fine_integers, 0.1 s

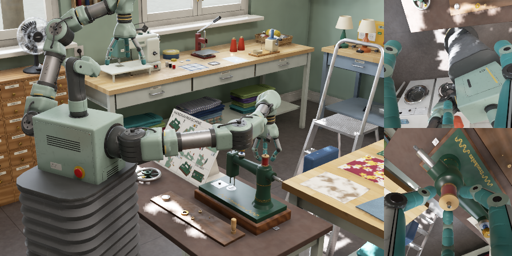R 525 -533 290, 0 -1 -100, 11 99 0, 41, tips 0 -29 147, 25 14 146, -25 14 146. L 374 26 664, 0 0 -100, 0 -100 0, 142, tips 0 82 147, 71 -41 147, -71 -41 147. Base. Camera -1290 -1135 1150, 83 43 -36, 46 -89 0
52476,-53302,29019,1651,31321,-75,4146,0,-2899,14679,2489,1430,14645,-2474,1414,14622,37424,2636,66370,-31399,-1,30,14210,0,8200,14657,7109,-4104,14653,-7108,-4103,14654,0,0,0

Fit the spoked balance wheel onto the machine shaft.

52433,-52962,31608,1642,31319,-77,4179,0,-2910,14677,2486,1383,14645,-2491,1410,14617,37423,2630,66369,-31393,-2,36,14210,0,8202,14656,7110,-4105,14652,-7109,-4103,14653,12,-22,-1
